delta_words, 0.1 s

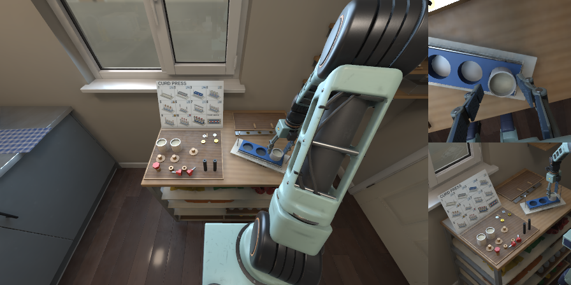R 327 580 449, 0 100 0, 100 0 -2, 72. Base. Camera 1562, 0 76 65, 100 0 0

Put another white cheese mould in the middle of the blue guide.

R left 39 up 27 away 5 ccw 3 B500500500
